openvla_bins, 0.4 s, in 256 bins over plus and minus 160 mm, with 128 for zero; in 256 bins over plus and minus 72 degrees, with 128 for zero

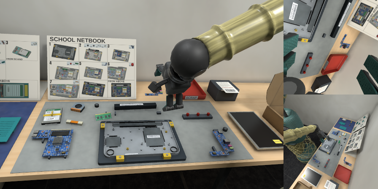R 81 -12 657, -12 30 95, -20 -94 27, 112. Camera 540, 8 -85 -52

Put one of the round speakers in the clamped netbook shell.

152 132 151 115 138 160 255
